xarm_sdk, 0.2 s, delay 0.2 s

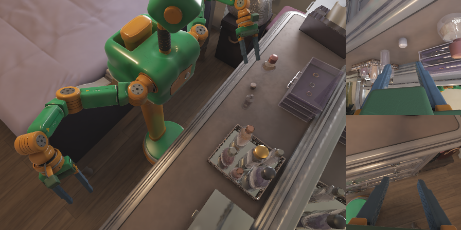R 152 -543 1134, 47 -18 -86, -35 -94 0, 54. L 296 279 1127, 67 -44 -60, 55 83 0, 46. Camera 427 -408 1818, -29 34 -89, 78 63 -1
right.set_servo_cartesian([151.6, -543.0, 1134.5, 179.8, -30.3, -20.6])
right.set_gripper_position(574)
left.set_servo_cartesian([295.5, 278.6, 1126.8, -179.6, 53.1, 146.8])
left.set_gripper_position(493)

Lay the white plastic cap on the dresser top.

finish()
